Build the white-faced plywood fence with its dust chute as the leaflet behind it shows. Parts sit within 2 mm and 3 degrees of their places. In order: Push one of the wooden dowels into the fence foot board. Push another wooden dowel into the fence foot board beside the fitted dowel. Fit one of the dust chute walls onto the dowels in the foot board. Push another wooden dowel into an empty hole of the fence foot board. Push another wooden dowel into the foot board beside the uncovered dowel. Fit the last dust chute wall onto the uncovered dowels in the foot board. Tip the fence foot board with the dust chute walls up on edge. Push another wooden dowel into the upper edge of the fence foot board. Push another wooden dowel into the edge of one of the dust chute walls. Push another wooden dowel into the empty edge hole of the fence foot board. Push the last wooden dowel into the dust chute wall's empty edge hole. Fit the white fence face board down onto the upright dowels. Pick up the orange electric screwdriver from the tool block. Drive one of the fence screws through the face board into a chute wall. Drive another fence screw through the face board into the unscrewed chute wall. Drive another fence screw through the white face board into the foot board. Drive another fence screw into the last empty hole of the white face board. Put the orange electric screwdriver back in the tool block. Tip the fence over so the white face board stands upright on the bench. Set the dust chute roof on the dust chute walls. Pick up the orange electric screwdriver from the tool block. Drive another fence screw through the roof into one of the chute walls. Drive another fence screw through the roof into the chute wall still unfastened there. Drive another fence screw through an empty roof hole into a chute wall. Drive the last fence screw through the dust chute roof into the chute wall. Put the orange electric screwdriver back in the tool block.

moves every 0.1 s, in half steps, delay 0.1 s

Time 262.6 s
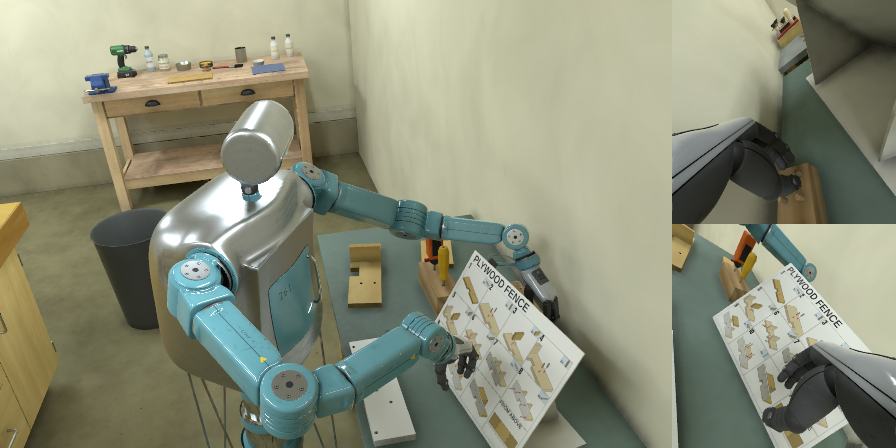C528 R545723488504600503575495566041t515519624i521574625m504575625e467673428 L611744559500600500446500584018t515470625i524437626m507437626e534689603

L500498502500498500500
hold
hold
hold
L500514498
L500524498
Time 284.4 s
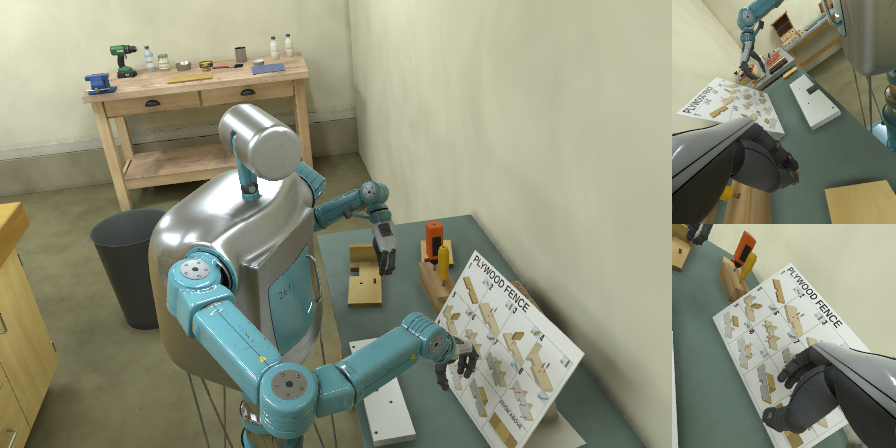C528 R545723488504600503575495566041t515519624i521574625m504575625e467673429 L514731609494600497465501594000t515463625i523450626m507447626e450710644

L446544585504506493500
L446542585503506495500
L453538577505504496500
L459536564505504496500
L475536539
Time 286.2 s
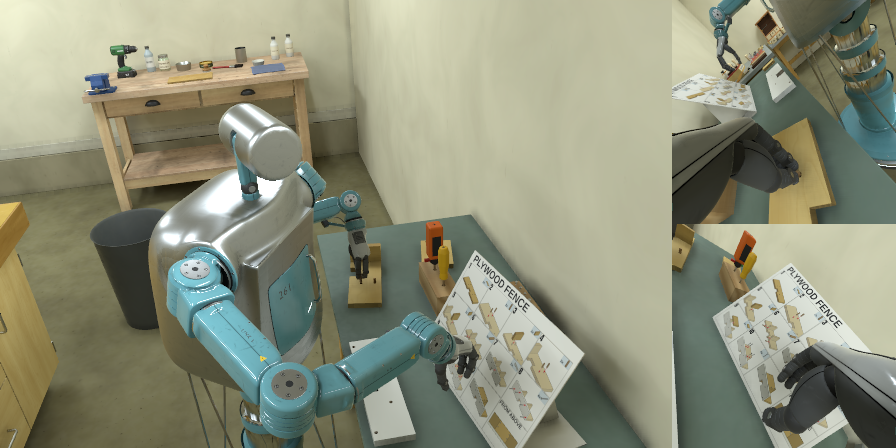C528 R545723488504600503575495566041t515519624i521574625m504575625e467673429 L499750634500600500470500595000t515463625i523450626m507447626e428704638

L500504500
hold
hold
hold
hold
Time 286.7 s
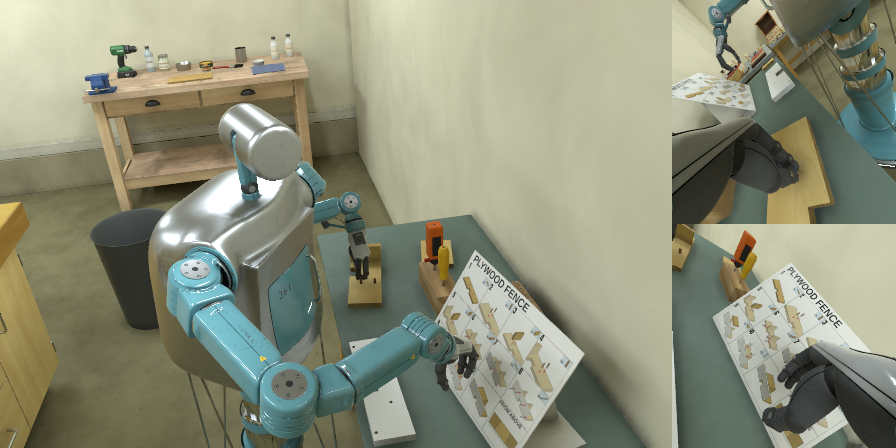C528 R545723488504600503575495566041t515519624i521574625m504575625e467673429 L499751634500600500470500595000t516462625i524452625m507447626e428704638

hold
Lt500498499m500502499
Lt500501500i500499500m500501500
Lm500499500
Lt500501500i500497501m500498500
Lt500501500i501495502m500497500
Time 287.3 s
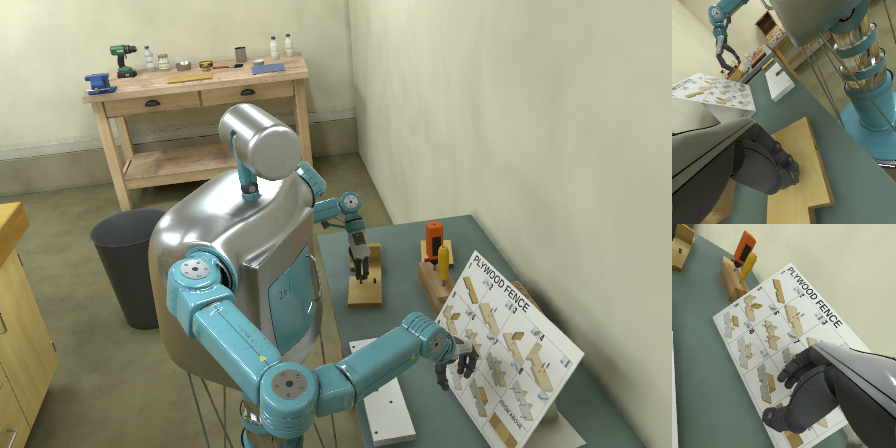C528 R545723488504600503575495566041t515519624i521574625m504575625e467673429 L499751634500600500470500595000t515463625i523454624m507447626e428704638

Lt500502500i501494502m500497500
Lt500507500i501484501m500492500
Lt500508500i500485500m500491500
Lt500505500i501484500m499494499
Lt500501499i500495499m499498499
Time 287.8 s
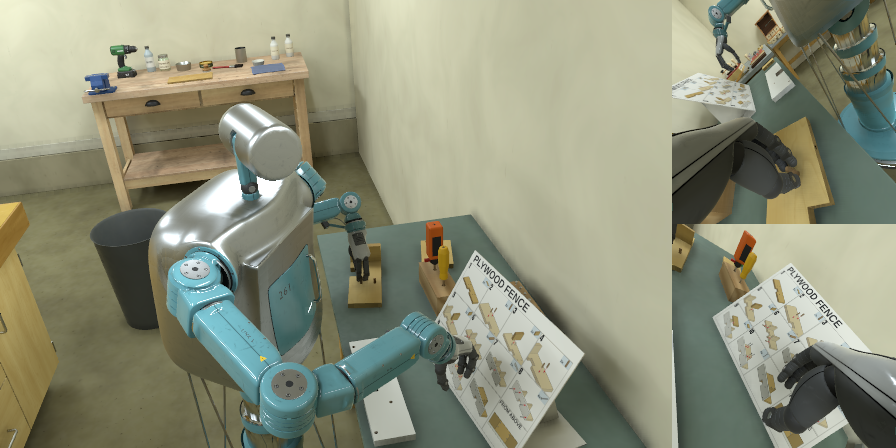C528 R545723488504600503575495566041t515519624i521574625m504575625e467673429 L499751634500600500470500595015t515469625i524441626m507438626e428704638

hold
Lt500499500i500503500
L501496498
L501490498
L501484498
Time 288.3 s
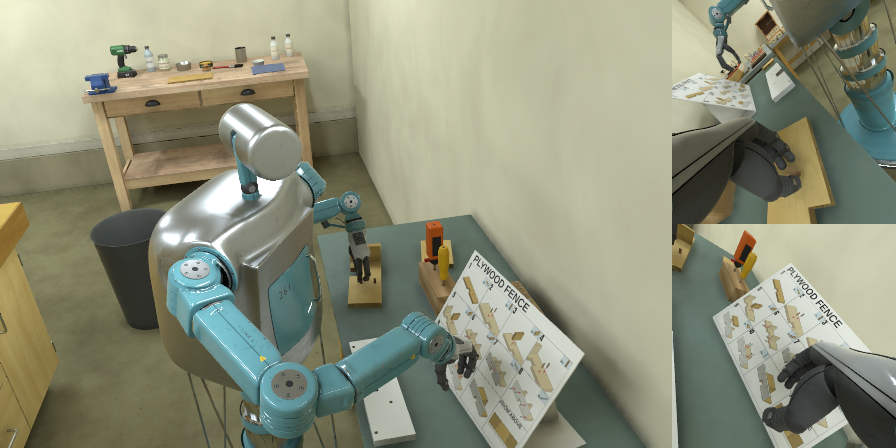C528 R545723488504600503575495566041t515519624i521574625m504575625e467673429 L499750634500600500470500595019t515470625i524437626m506436625e428704638

L501482498
L502484492e501504498
L506488485
L508494481
L507500483
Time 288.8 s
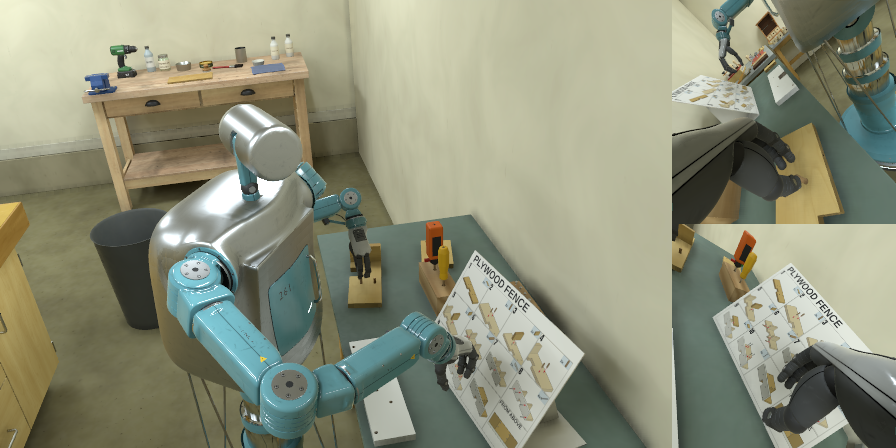C528 R545723488504600503575495566041t515519624i521574625m504575625e467673429 L499746632500600500470500595019t515470625i524437626m506436625e428704638

L504508488
L501516494
L501520498
L500520500
L499522502
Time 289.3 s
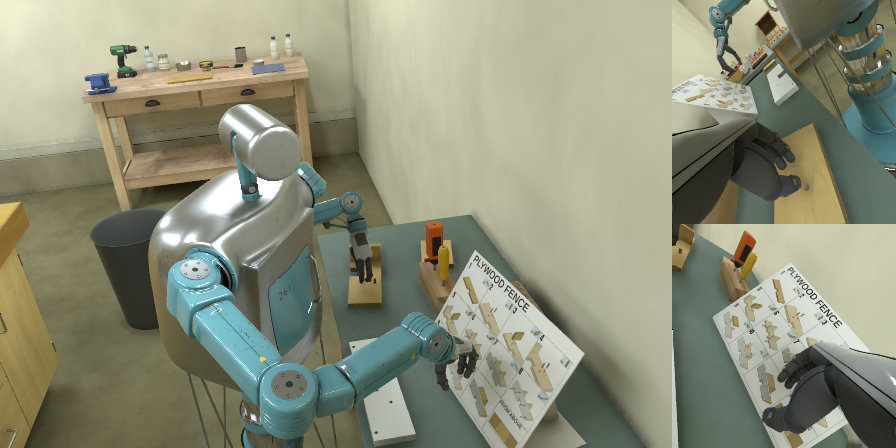C528 R544723488504600503575495566041t515519624i521574625m504575625e467673429 L500749630500600500470500595019t515470625i524437626m506436625e429705637

L499524502
L499528502
L499532502t500501500
L499532502
Lt500502501
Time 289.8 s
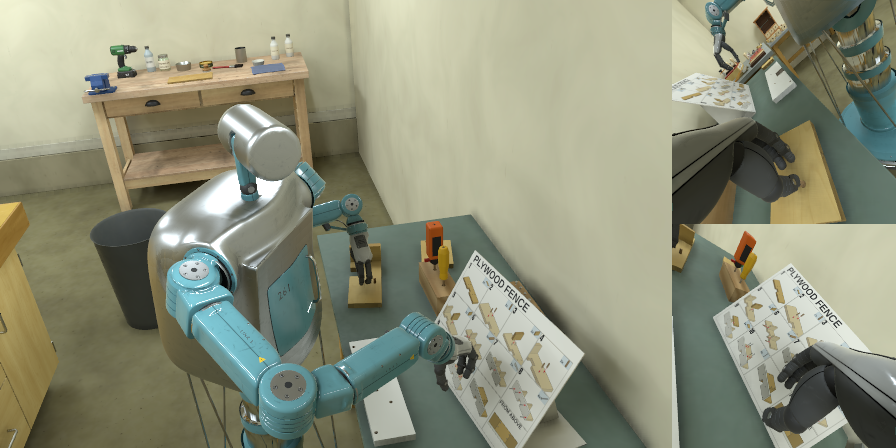C528 R544723488504600503575495566041t515519624i521574625m504575625e467673429 L500751630500600502470498595017t515468623i524437626m506436625e429706636

hold
Lt500503502
Lt500504503
E498500
L504502502500500500500t500506503i500498500m500499501 E514501
R504502502 Lt501507502m500499500
R502500501
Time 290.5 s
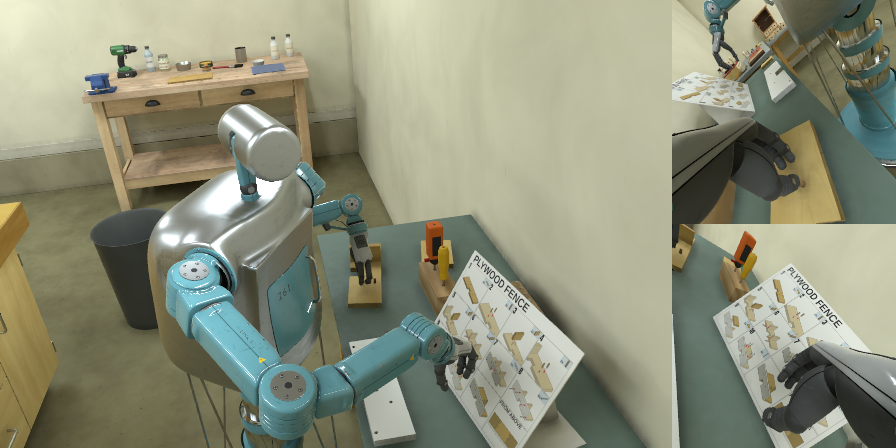C528 R544723488504600503575495566041t515519624i521574625m504575625e467673429 L500750630500600503470497595017t515468624i524437626m506436625e429705637

hold
L498500499
R500502500t500498500i500502500m500502500 Lt500497500i500502500m500501501
R489510484498490496500t500493500i500508500m500508500 L500488500t500496500
R472522460495478492500t500487500i500513500m500513500 L501474498t500495499m500501500
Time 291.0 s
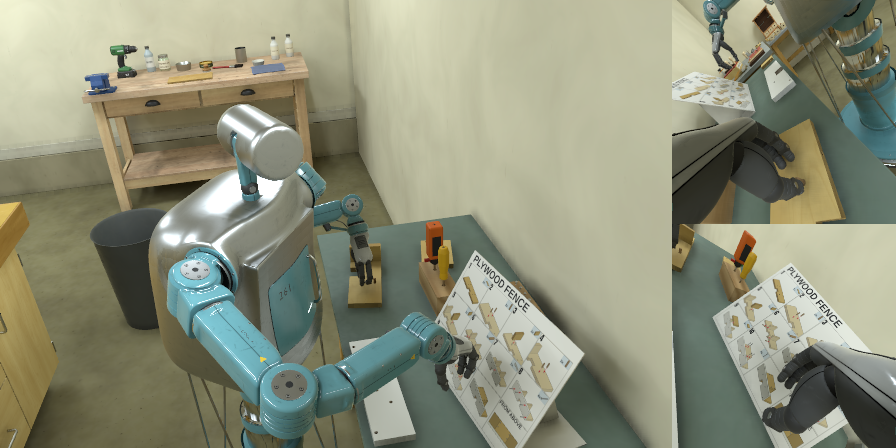C528 R545723488504600503575495566041t515519624i521574625m504575625e467673429 L500751630500600502470498595025t515475626i524435626m506435625e429706636

R458534438494466487500t500485500i500515500m500515500 L500464496t500496499
R449544426491458483500 L500460496
R444548421490456482500 L501458498
R444546418490454482500 L500458500
R445546416490454482500 L498470499
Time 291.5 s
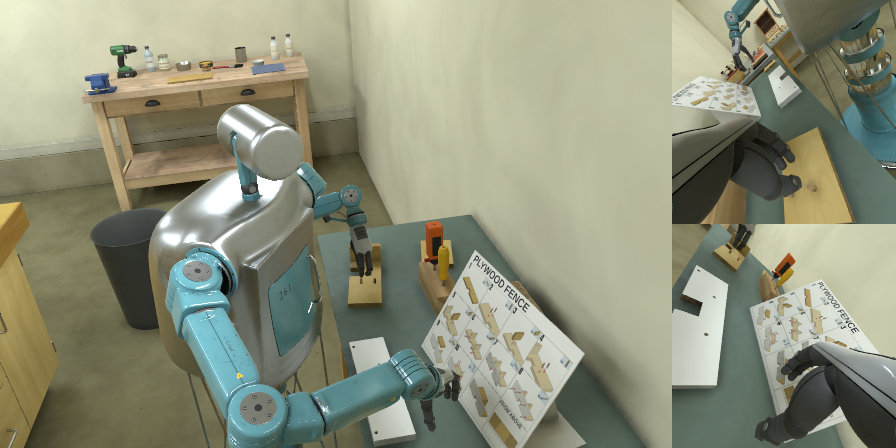C528 R534732472515599499551493586074t515503624i521591625m504592625e452677420 L500742630500600503470498595019t515470625i524437626m506436625e429703639

R445548416490454482500 L500488500
R445548416488454481500e451504485
R444546418488454481500e458504489
R455538431490462485500
R467530450492472490500
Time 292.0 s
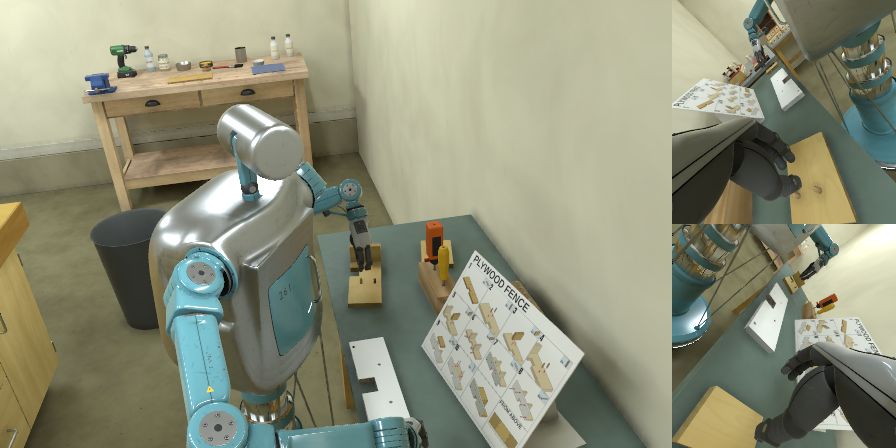C528 R520744450532595500511496599075t515502624i521591625m504592625e437680416 L500738630500600502470498595019t515470625i524437626m506436625e429702640

R480520467494480494500
R487512478496488495500
R492506490499494497500
R498502496
hold
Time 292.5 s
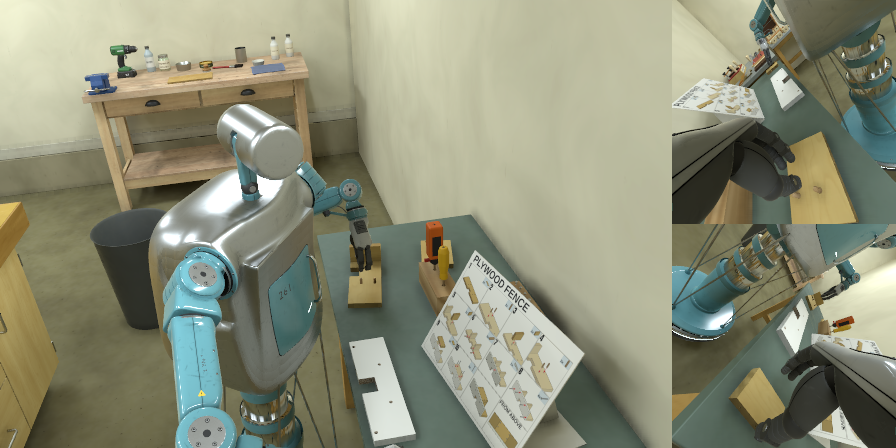C528 R514748442538593503494500600075t515502624i521591625m504592625e434682416 L500738630500600502470498595019t515470625i524437626m506436625e429702640

hold
R500500500
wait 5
R500498500
hold
hold
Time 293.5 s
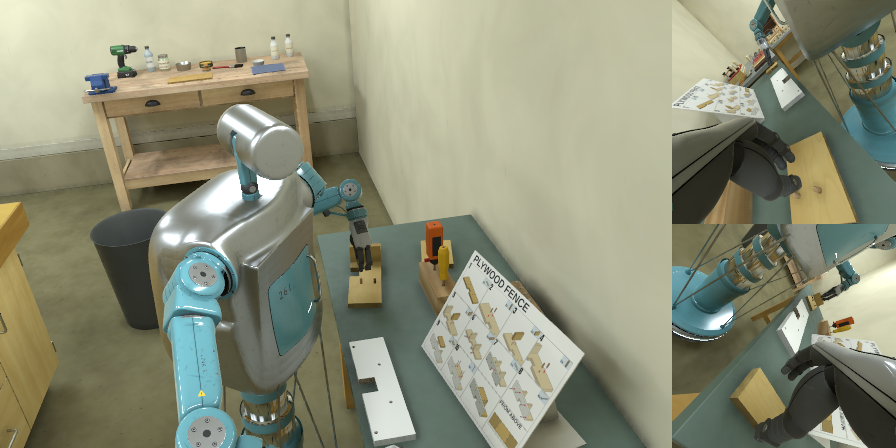C528 R514748442538593503494500600075t515502624i521591625m504592625e434682416 L500738630500600502470498595019t515470625i524437626m506436625e429702640

hold
R500518500499500502500
R497536501
R497542501
R500536500
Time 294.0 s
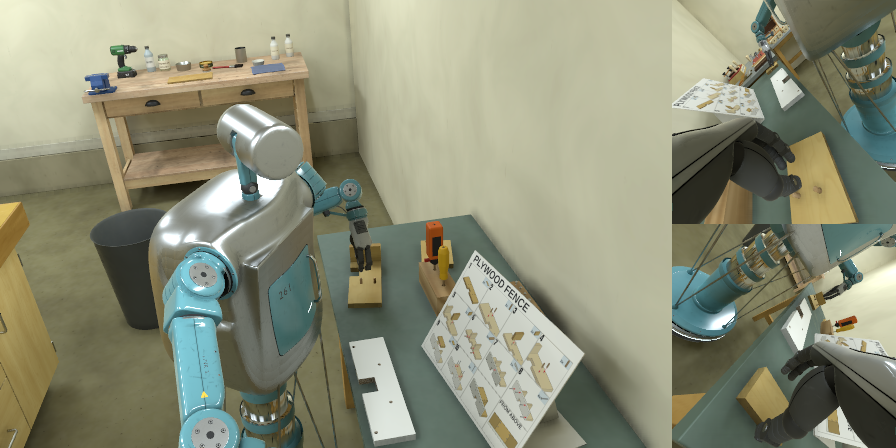C528 R514753442537593502494500600075t515502624i521591625m504592625e435683416 L500738630500600502470498595019t515470625i524437626m506436625e429702640

R502528501
R500522500
R497512501
hold
R500502500
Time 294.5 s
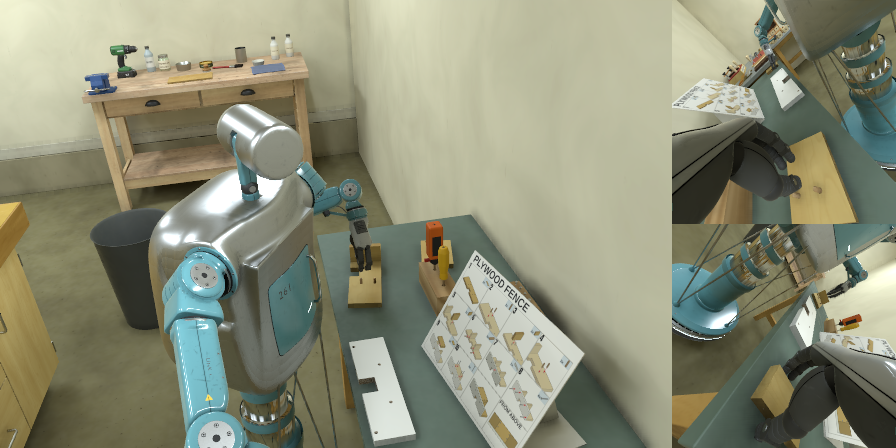C528 R514759442537593502494500600075t515502624i520591625m504592625e436686418 L500738630500600502470498595019t515470625i524437626m506436625e429702640

Rt500504500i501496501m500497500
Rt500509500i501490501m500492500
Rt500513500i501487500m500488500
Rt500512500m500488500
Rt500509500i500489500m500494500
Rt500497500i500499500m500500499
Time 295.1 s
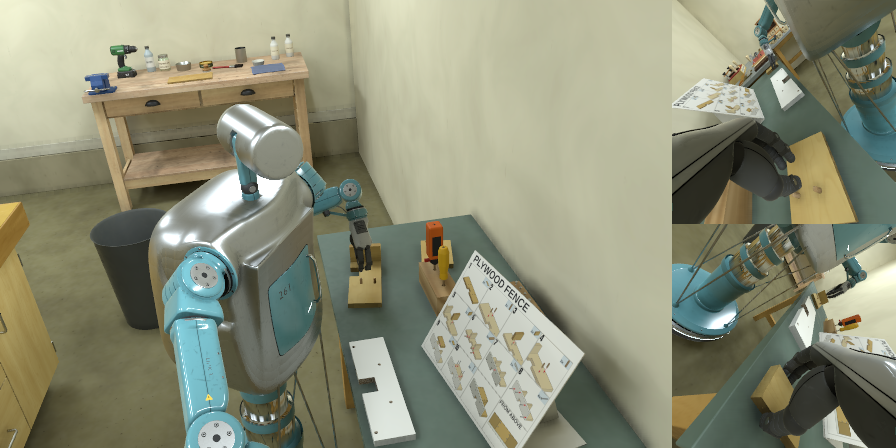C528 R514758442537593503494499600054t515513624i521582625m504581626e436686418 L500738630500600502470498595019t515470625i524437626m506436625e429702640

Rt500510499i500493500m500496499
Rt501524496i500485498m500491498
Rt502535492i500478496m500488498
Rt502532492i500478496m501487497
Rt502533491i500476495m501485497
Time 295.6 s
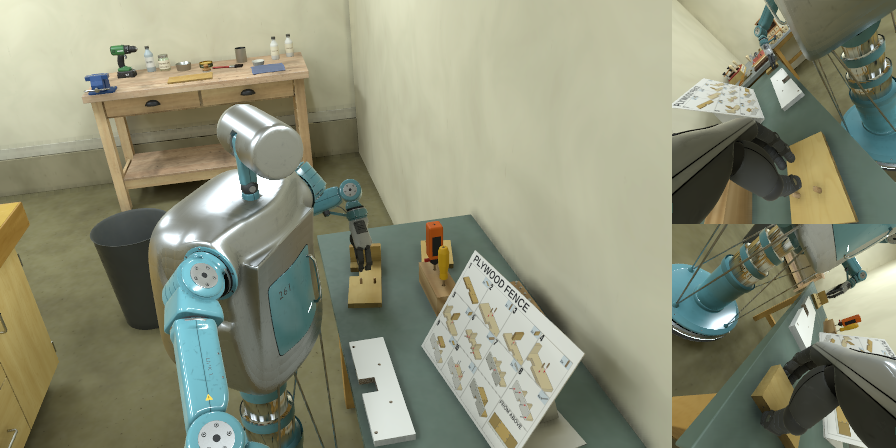C528 R514758442537593503494499600051t516515624i521581625m504581625e436686418 L500738630500600502470498595019t515470625i524437626m506436625e429702640

hold
Ri499476495
hold
R499500497
R499492497
R500478500
R500464500
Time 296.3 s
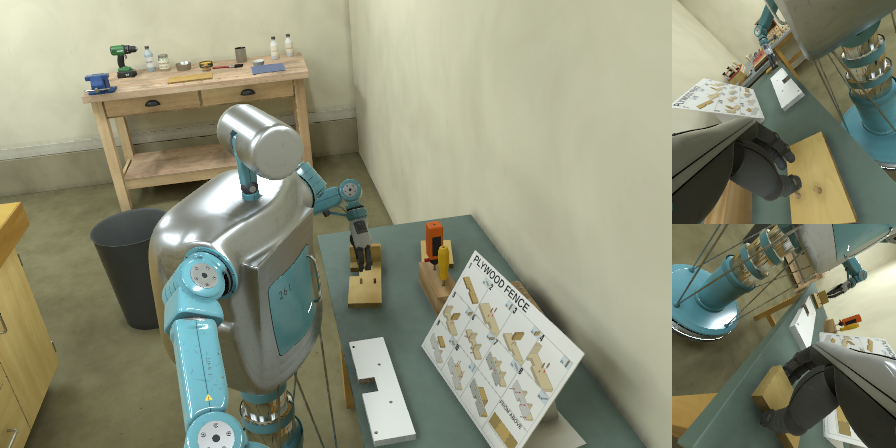C528 R514758442537593502494500600050t516515624i521580625m504580625e435686418 L500738630500600502470498595019t515470625i524437626m506436625e429702640

R487458506e484472484
R467460513
R447460522500498500500
R433460528
R433462528
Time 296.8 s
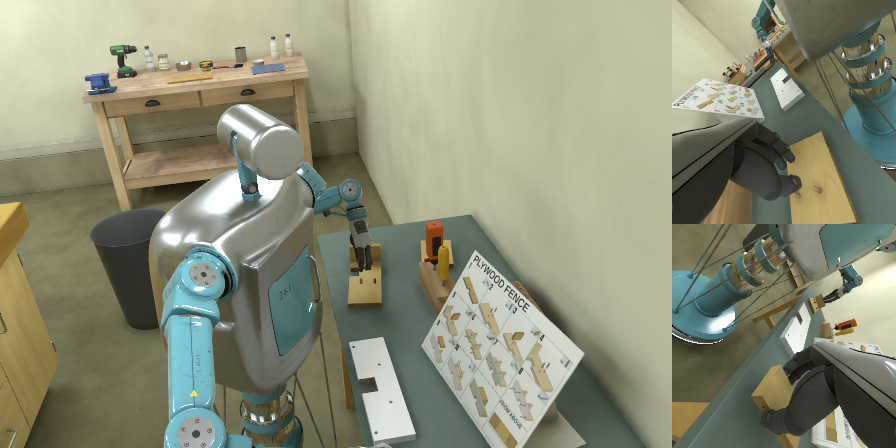C528 R507748444537593502494500600050t516515624i521580625m504580625e428679414 L500738630500600502470498595019t515470625i524437626m506436625e429702640

R445470523
R463480515
R484492507 L500500500
R496498502
hold
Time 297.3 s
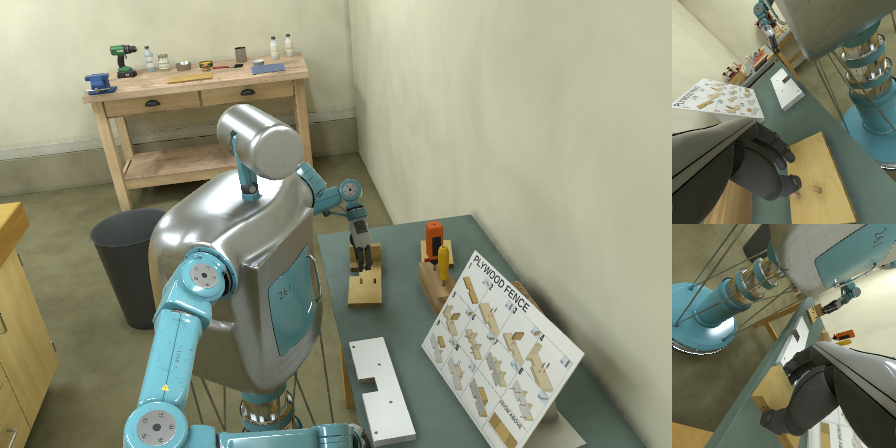C528 R495741449537593502493501600050t516515624i521580625m504580625e417673412 L500738630500600502470498595019t515470625i524437626m506436625e429702640

hold
B500501501
B497505508
B492513520
B487522534
B481530547
